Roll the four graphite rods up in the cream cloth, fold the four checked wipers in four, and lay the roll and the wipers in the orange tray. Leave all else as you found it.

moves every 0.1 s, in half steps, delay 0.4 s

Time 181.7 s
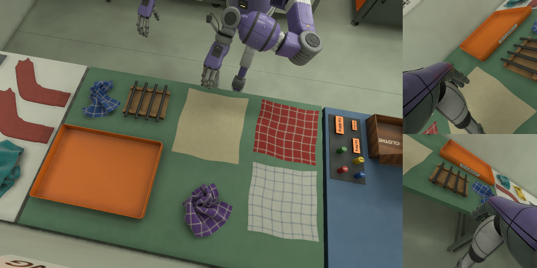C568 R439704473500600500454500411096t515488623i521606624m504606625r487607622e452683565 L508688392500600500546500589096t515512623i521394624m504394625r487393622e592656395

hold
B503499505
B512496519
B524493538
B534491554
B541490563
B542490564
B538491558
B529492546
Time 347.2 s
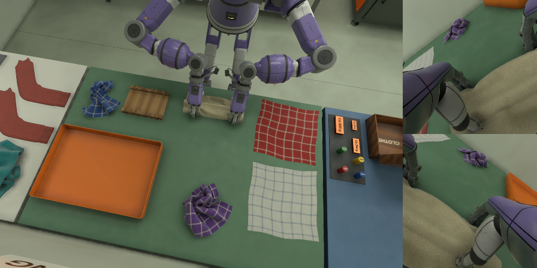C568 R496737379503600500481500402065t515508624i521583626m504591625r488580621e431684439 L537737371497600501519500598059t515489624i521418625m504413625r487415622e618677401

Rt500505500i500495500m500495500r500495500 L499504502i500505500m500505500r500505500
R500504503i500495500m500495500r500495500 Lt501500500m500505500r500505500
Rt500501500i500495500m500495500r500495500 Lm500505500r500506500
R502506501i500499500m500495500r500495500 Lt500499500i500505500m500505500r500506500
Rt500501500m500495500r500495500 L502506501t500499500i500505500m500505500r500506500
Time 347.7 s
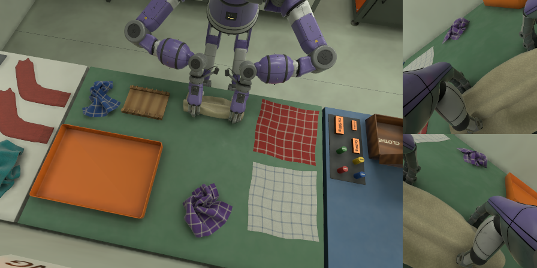C568 R496737379503600500481500402059t515509624i521580626m504588625r488574621e431684439 L537737371497600501519499598056t515489624i521419625m504417625r487422622e618677401

Rt500501500m500495500r500495500 Li500505500m500505500r500506499
R500504503m500495500r500495500 Li500505500r500507499
Rm500495500r500494500 L500504503t500498500i500506500m500505500r500506499
Rr500494500 Li500506500r500505500
R502506501m500495500r500493499 L500506503i500507499m500505500r500505500
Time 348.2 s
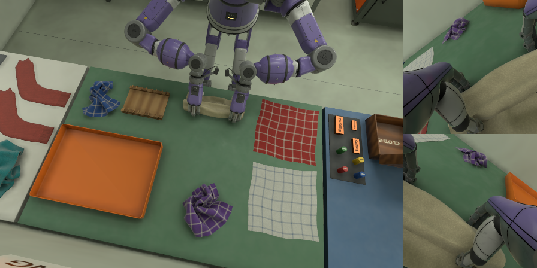C568 R496737379503600500481501402058t515507624i521579626m504581625r487567622e432684438 L537737371497600501519499598056t515493624i521423626m504422625r487430622e618677401

Rr500493499 Li500507499m500505500r500505500
Rt500502500m500495500r501493499 Lt500496500i500507499m500505500r500506500
Rr501494500 Li500501500m500505500r501506500
R500504503m500495500r500494500 Lt500496501m500505500r501506500
Rr500494499 Lm500506500r501507499
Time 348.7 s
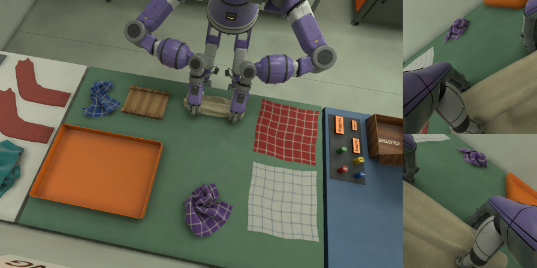C568 R496737379503600500481501402058t515506624i521579626m504578625r487560622e432684438 L537737371497600501519499598055t515496624i521426626m504426625r487437622e618677401

Rm500495500r500492499 L500506503r500508499
R502506501m500495500r501492499 Lt500497500m500507499r500508499
Rt500504500m500495500 L499506504t500498500m500507499r500507499
Rm500495500 Lt500496500i500502499m500503499r500497500
Rm500495500 L500504503t500485500i500508498m500504498r501487499
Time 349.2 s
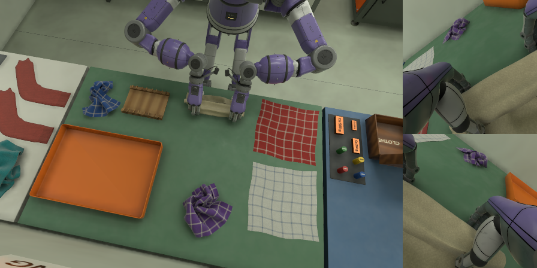C568 R496737379503600500481501402058t515504624i521579626m504576625r487554623e431684439 L537737371497600501519500598056t515498624i521427626m504428626r487444623e618677401

R502504504m500494500 Lt500476500i500512498m501507498
L499504502t501472498i499514497m501509497
R500506503t500504500m501494499 Lt501472498r500498500
Rt500509501i500497500m501497499r499511500 Lt501472498m500510497
Rt501518500i500492499m501494498r500521499 Li500514497r500501500
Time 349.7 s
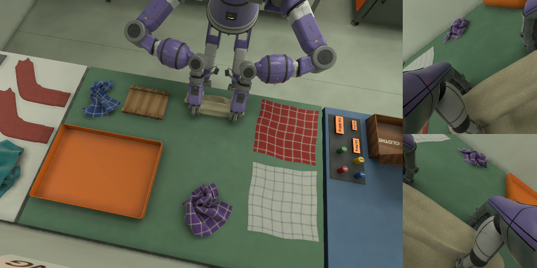C568 R496737379503600500481500402058t515503624i521579626m503574626r487550623e432684438 L537737371497600502519499598054t516498624i521429625m504429626r487440622e618677401

Rt501526498i500487498m500493498r500518500 Lt501479496i500513497m500511498r500504500
Rt501526496i500485497m500491498r500508500 Lt501485496i500511498m500510499r500509500
Rt501523495i500487497m500490498r500497499 Lt501487497i500511498m500509500r500509500
Rt501518496i500488498m500489499r500496499 L500504500t501487497i500512497m500508499r500508500
Rt501514497i500491499m500491499 Lt501485496i499513496m501509498r500507500
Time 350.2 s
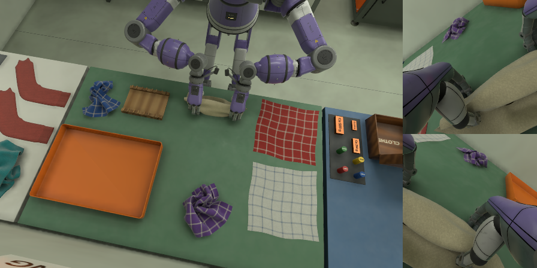C568 R496737380504600501481501402038t515516624i521571625m504568624r487566622e431684439 L537737372497600502519499598019t516474623i521441623m504439623r488436622e618678401

Rt501512497i499491499m500491499r500498500 Lt501482495i499514496m501509497r500506500
Rt501509497i499492498m500492498 L500504500t501484496i499512497m500507498r500506499
R500504500t501510497i500492498m500492499r500498500 Li500512496m500507498
Rt501511497i500491497m500492498 Lt501484496i499513496m500508498r500504499
R500504500r500498500 Lt501482495i499515495m501508497
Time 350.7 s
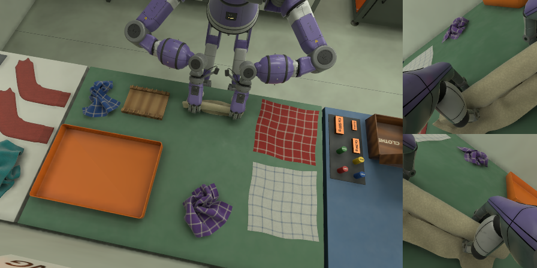C568 R496737380504600501481501402007t516536621i521558623m504558624r487563621e432684439 L537737372497600502519499598010t516471622i520446624m504447624r487447622e618678401

R500506500t501513496i499490497m501492498 Lt501481495m501508497
Rr500498500 Lt501480494i499516494m501508497
Rt501514496 Lt501479494m500509497
Ri500490497m500493498r500498500 Lt501480494i500515494
R502504501t501515495 Lt501479494
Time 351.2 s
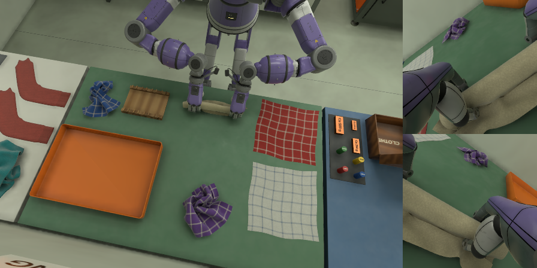C568 R496737379504600500481501402003t516536622i521555624m504553624r487561621e432684439 L537737371497600502519499598008t516472623i520447625m504450625r487452622e618678401

Rt501516495i500490497m500493498r500498499 Li503516494m502507497
Ri499489496m501493497 Lm502507497
Rt501517494m501493497 Lt501477493
Ri499488496 L502504501
Rm500492497
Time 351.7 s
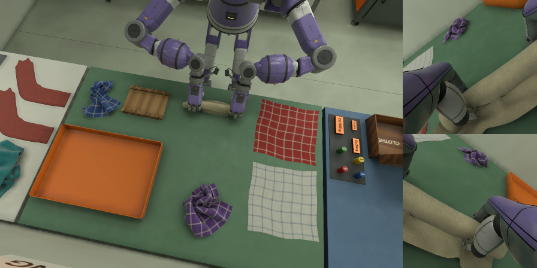C568 R496737379504600501481501402002t516535622i521554624m504551625r487559621e432684438 L537737371497600502519499598006t516472623i517449625m503453625r487453622e618678401

hold
Rt502518494
Ri499487495 L500506500
hold
hold
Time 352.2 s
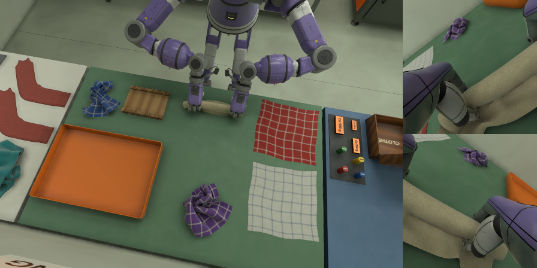C568 R496737379504600501481501402002t516535622i521554625m504550625r487558620e432684438 L537737372497600502519499598008t516473624i517448626m505453625r487453622e618677401

hold
Rt502520493
Rm501492496
hold
hold
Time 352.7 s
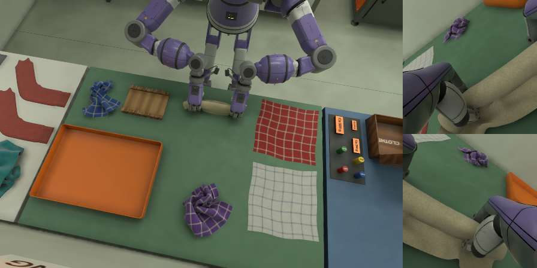C568 R496737379504600500481501402002t516534623i521554625m504549625r487558620e432684439 L537737371497600502519499598008t516474624i517448626m505454625r487453622e618678401

R500502500t502519494 L500502500t501476493
R500500500t502518495i499489496m501493497 L500500500t501477494i503515494m500506497
R498496499t501517495i500490496 L500494500t501479495
R498490499t501516495r500500501 L499490502i501515495m500505497
R500486500 L499486502t499480495
R502486501 L500486500i497513495
R500486500t501515496i498491497r501499500 L498486499
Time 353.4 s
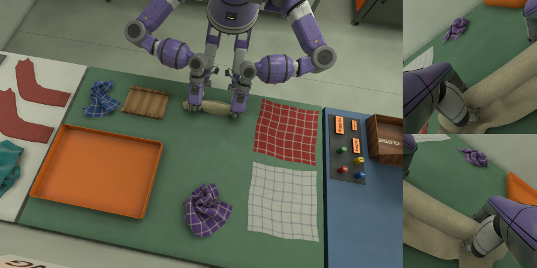C568 R496736379504600501481502402003t515533623i520554625m504550626r487558620e431684438 L537737371497600502519499598008t517474624i522449626m504453626r487453622e618677401

R500486500r500498500 L500486500
R500486500 L500486500t500480495
R500486500 L500488500
R500486500r500498499 L500488500
R500488500 L500486500t500480495
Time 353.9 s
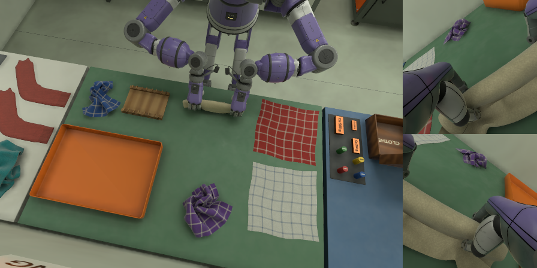C568 R496733379504600501481501402004t516533624i521554625m504550626r488558621e431683438 L537734371497600502519499598009t517474624i519446626m504454625r487453621e619676400

R500490500 L500488500
R500492500 L500492500
hold
L500498500
Lt500480495
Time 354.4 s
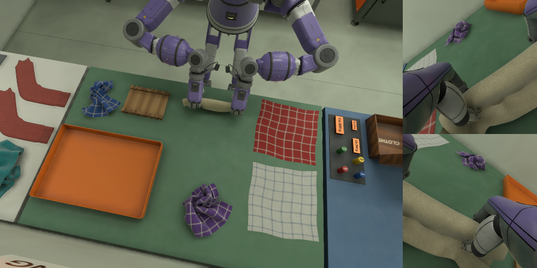C568 R496730379504600501481501402004t515533624i520554625m504550626r487556621e431681438 L537730371497600502519499598009t517475624i519447626m504454625r487453621e619675400

hold
hold
R499500494 L500502497
R498504489 L499504492499500502500
R496506485 L498506486
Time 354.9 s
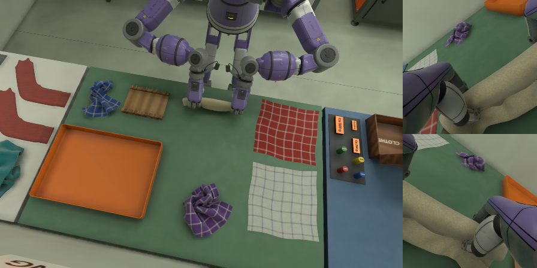C568 R496729379504600501481501402004t515532624i520554625m504550626r487556621e431681438 L537729371497600502519499598010t517475624i519447626m504455625r487453621e619675400

R495508482497500500500 L498508482
R497508481 L497508481497500500500
R495510479 L497508481
R495508479 L497508481
R495508479497502500500 L498508479
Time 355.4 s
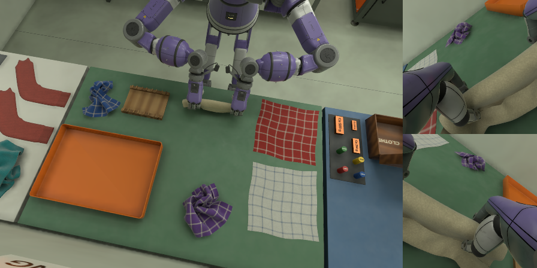C568 R496730377504600501481501402004t515532624i520554625m504550626r487556621e431682437 L536730369496600501519499598010t517475624i519447626m504455625r487453621e618675400

R496506478 L498508479e492496494
R496508478e504496491 L498506479497500500500
R496506478 L495506479
R495506479 L496506478
R495506479 L496506478
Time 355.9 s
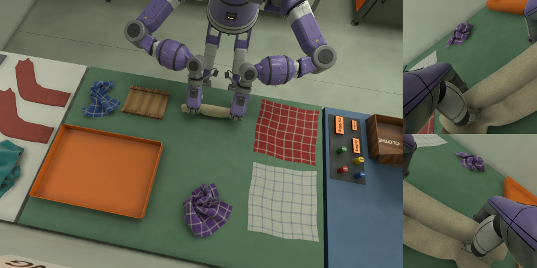C568 R495733371503600499481499402004t515532624i520554625m504550626r487557621e433683436 L535733363496600500519500598010t517475624i519447626m504455625r487453621e617676399

R495506479497500500500 L496504478
R494506477 L496506478
R495506479 L497506481
R495504482 L497504483
R498504486 L499502487
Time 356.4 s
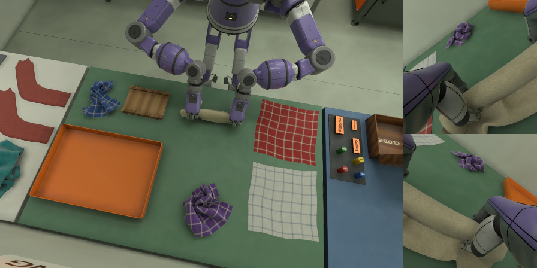C568 R494735366503600498481499402004t515532624i520553625m504550626r487557621e434682434 L534735358496600499519502598010t517475624i519447626m504455625r487453621e614676398

L500500493
hold
L500500500
hold
hold
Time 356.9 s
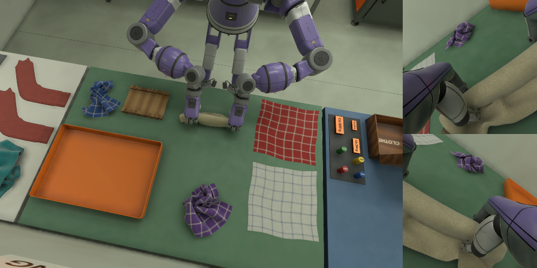C568 R493736361503600497481498402004t515532624i520553625m504550626r487557621e436683433 L533736354496600499519502598010t517475624i519447626m504455625r487453621e613676397

hold
R500502500 L500502500
L500504500
R500504500 L500504500
hold
L500504500
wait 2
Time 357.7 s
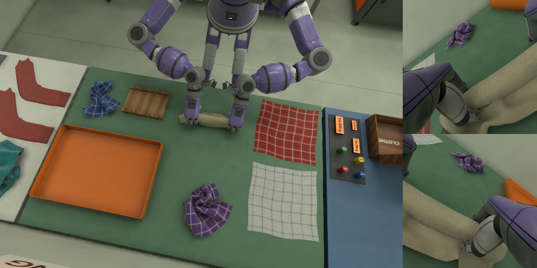C568 R493736361503600497481498402004t515532624i520553625m504550626r487557621e436683433 L533736354496600499519502598010t517475624i519447626m504455625r487453621e613677397

hold
Rt501509498i500497499m500499499r500504501 Lt500486498i501508497m500496501r499494502
R499502502t500487503i501521504m499523504r500520504 L500502503t498507502i502482503m499472505r497472505
R500502503t500464501i501536503m500547501r500536503 Lt499525502i502456501m499450503r497451502
R500502503t500461500i500542499m499546500r501537500 L500502503t499534499i500452498m500451499r501452498
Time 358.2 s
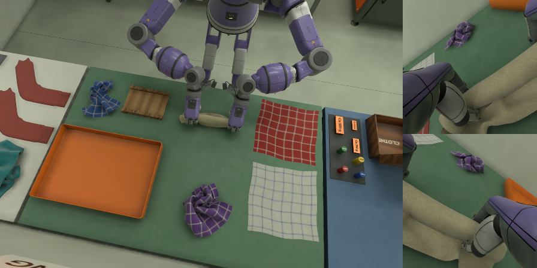C568 R493736361503600497481498402005t515532624i520554625m504550626r487557621e436683433 L533736353496600499519502598010t517475624i519447626m504454625r487453622e613677397

R500504503t500462494i500531495m500538496r501525498 L500504503t500535494i500468495m501460496
Rt500474493i500517496m502521495r500515497 L500502503t500524493i500486496m502477494r503487496
R500500503t500483494r500508498 L502500504t500516494m501492497
R500500503t500501500m501501500 L502500504t500500501m500501500
R500502503t500507502 L500502503t500493503m499504502
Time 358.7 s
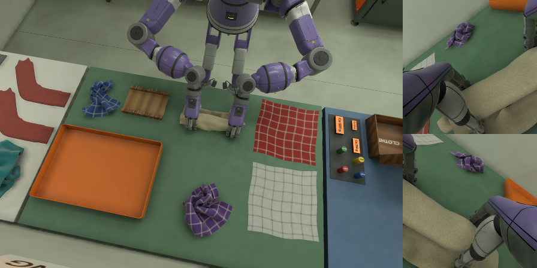C568 R493736362503600497481498402090t515493625i521598627m503599627r488598624e435683433 L533737354496600499519502598092t515506625i521400626m504399627r486399623e613677398

R500502503t500507502m499497501 L500502503
R500500503 L499500504
R502500504m500499500 Lm500501500
R502500504 L500500503
R500502503 L500502503
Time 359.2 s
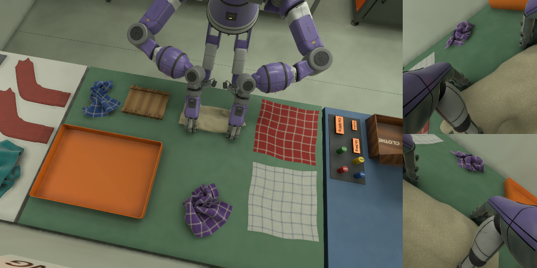C568 R493737363503600497481498402096t515487622i521605625m504606625r488606622e435683434 L534737355496600499519502598096t515513623i521399626m504394625r487395621e613677398

R500502503 L500502503
R500500503 L500500503
R499500504 L500500503
R500502503 L500502503
R500502503 L500502503
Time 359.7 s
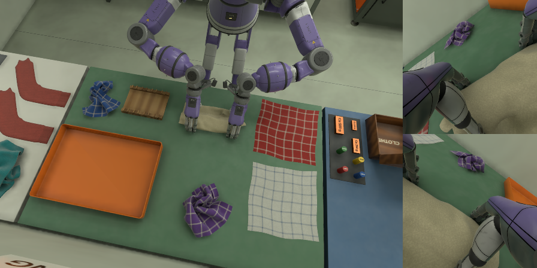C568 R493737363503600497481498402096t515489623i521605625m504606625r488606622e435683434 L534737356496600499519502598096t515512623i521399626m504395625r487395621e614677398

R500500503 L500500503
R500502503 L500500503
R500502503 L500502503
R502500504t499500500 L500502503t500499500
L500500503
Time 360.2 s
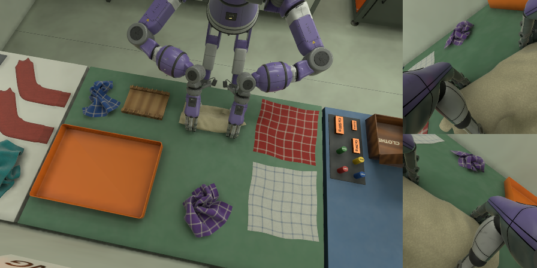C568 R493737364503600497481498402096t515489623i521605625m504606625r488606622e435684434 L534737357496600499519502598096t515512623i521399626m504395625r487395621e614677398

R500502503t500501500 L501500506
R500502503t500502500
R499500504t500504501 L500502503i500496499
R500500503 L500502503t500501500
R500502503
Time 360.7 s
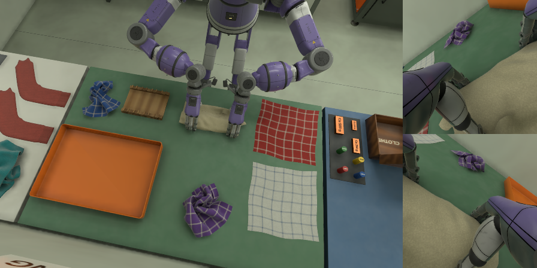C568 R493737365503600497480498402096t515489623i521605625m504606625r488606622e435684434 L534737357496600499519501598096t515511623i521399626m504395625r487395621e614678399

R500502503t500502500 L500502503
R500502503 L500500503
R500502503 L502500504
R500500503t501500500
R500500503 L500502503
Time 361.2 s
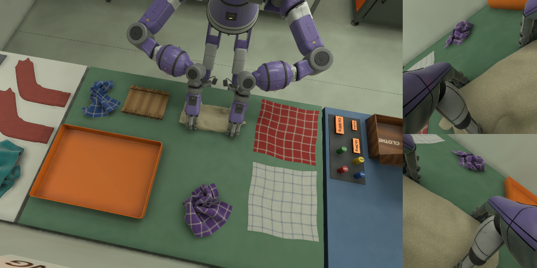C568 R494737366503600497481498402096t515492623i521605625m504606625r488606622e434684435 L534737358496600499519502598096t515511623i521395625m504395625r487395621e614678399

R500502503t501500500
hold
hold
R500500500 Lt499500500
hold
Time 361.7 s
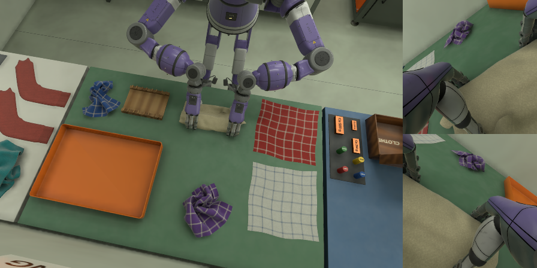C568 R494737367503600497481498402096t516493623i521605624m504606625r488606622e434684435 L534737359496600499519502598096t515511623i521395624m504395625r487395621e615678399

hold
hold
hold
R498496499 L500496500
R500492497 L501492498
R501484496t500499500 L501484496
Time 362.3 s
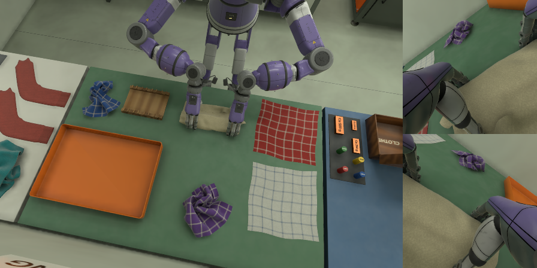C568 R494737367503600497481498402096t516493623i521605624m504606625r488606622e434684435 L534737359496600499519501598096t515511623i521395624m504395625r487395621e615678399

R501480496t499496500 L499480494t501500500
R500482497 L498482496
R500488497 L500488497
R498494499t500499500
hold
L500500500
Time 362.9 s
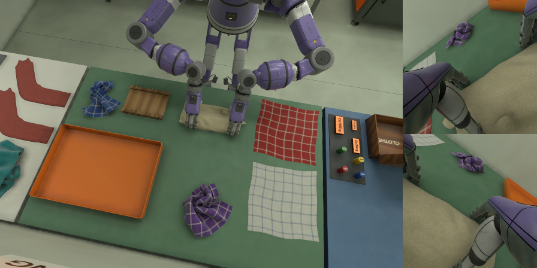C568 R494734366503600497481498402096t515490623i521605624m504606625r488606622e434683434 L534734358496600499519502598096t515511623i521395624m504395625r487395621e615676398

hold
R501500498t500507501i500497501m500497500r500498500 Lt500494501i500502501m500503500r500504500
R501500496t500509501i500495501m500494500r500496500 L498498496t500491501i500504501m500505500r500506500
R499498492503500500500r500496500 L497494490i500505501m500505500r500506500
R496496488i500495500m500494500r500496500 L498492486503500500500m500505500r500505500
R497494483503498500500t500503500i500499500m500499500r500495500 L497494483i500499499m500504500
